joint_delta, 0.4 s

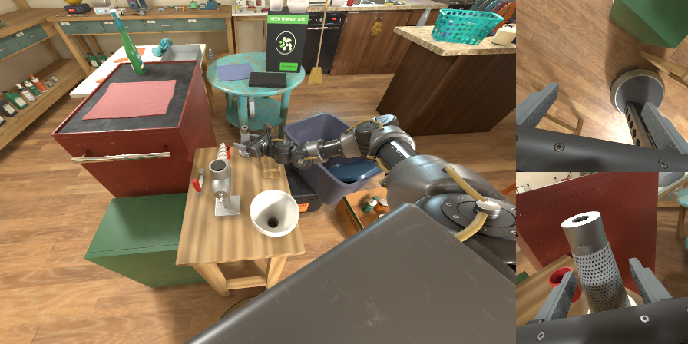R joints 65 47 -108 83 27 -11 -100, 714 -282 67, 88 42 -22, 43 -90 0, 70. L joints -9 134 16 117 -70 40 134, 385 463 352, 0 0 -100, 0 -100 0, 110. Torso joints 715. Base. Head -28 50. Camera 119 -37 607, 57 -31 -76, -48 -88 0

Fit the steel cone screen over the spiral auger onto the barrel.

R499496501496499498501500 L499500500499500500499500 B500500500
